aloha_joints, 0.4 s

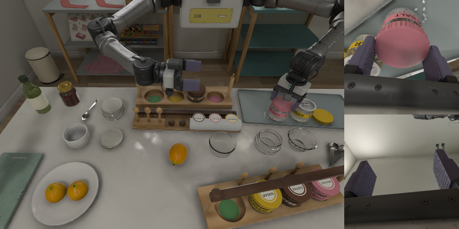R joints 74 45 -79 89 -10 40 -91, 595 -107 249, 11 99 0, -99 11 0, 94. L joints 95 46 -108 98 91 -75 4, 546 261 88, 1 0 -100, -72 -69 -1, 78. Torso joints 386. Base. Camera 1133 -179 646, -68 -1 -74, -1 100 -1
[1.654, 0.807, -1.880, 1.702, 1.591, -1.314, 0.077, 0.82, 1.296, 0.791, -1.377, 1.561, -0.181, 0.705, -1.586, 1.00, 0.386, 0.000, 0.000, 0.000]

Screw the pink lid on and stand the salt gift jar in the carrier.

[1.658, 0.803, -1.894, 1.695, 1.599, -1.313, -0.800, 0.72, 1.302, 0.794, -1.379, 1.566, -0.181, 0.702, -1.577, 1.00, 0.382, 0.000, 0.000, 0.000]
